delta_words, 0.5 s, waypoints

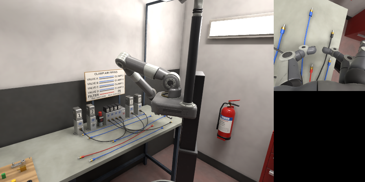R 244 630 1424, 40 87 30, 78 -15 -61, 17, tips 0 -21 158, 30 125 157, 0 19 160, -30 125 157. Base. Camera 720, 1 27 96, 100 -2 0

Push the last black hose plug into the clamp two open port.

R right 90 down 36 near 11 tipaway 2 cw 10 open 1t500500500i500500500m500500500r500499500 B500500500
